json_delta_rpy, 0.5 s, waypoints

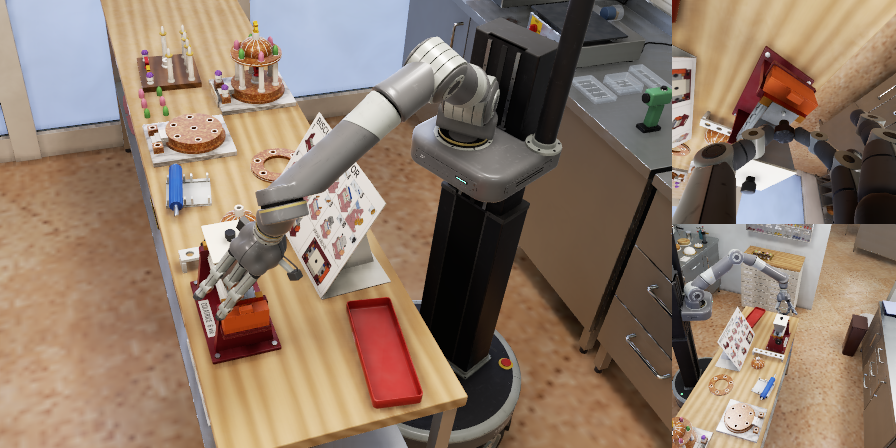R 734 -11 223, 5 -37 -93, 99 14 0, 24, tips 0 -25 176, 30 95 176, 0 22 178, -30 101 174. Base. Camera 1413 928 1333, -54 -55 -64, -74 67 5

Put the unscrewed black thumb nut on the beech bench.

{"arm": {"position": {"x": 3.9, "y": 86.2, "z": -13.1}, "rotation": {"roll": 0.1, "pitch": -0.2, "yaw": -17.4}, "grip": 0.05, "thumb": {"thumb_x": 0.0, "thumb_y": 12.1, "thumb_z": -4.0}, "index": {"index_x": 0.0, "index_y": 0.0, "index_z": 1.0}, "middle": {"middle_x": 0.0, "middle_y": -18.1, "middle_z": -7.0}, "ring": {"ring_x": 0.0, "ring_y": 5.6, "ring_z": -4.0}}}
